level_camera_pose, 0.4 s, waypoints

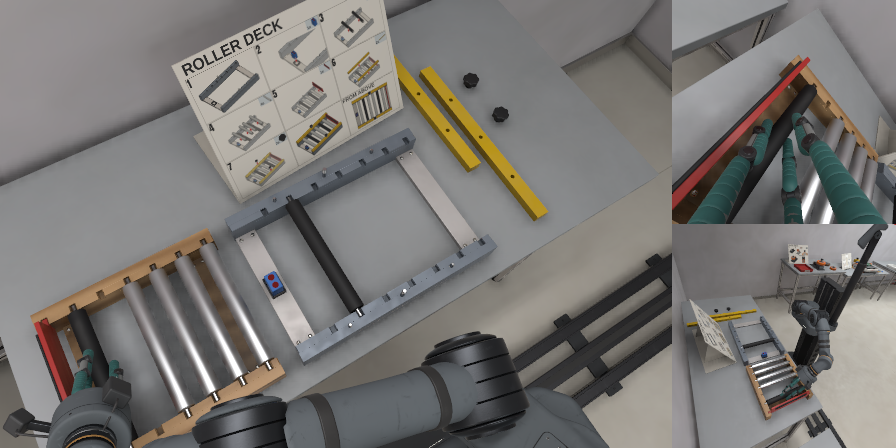R -353 875 106, -34 74 58, -38 -67 64, 36. Base. Camera 1783, 4 92 39, 100 -5 0
R412719277466574558462433564036 B500500500

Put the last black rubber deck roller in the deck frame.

R415711278466574558462433564000
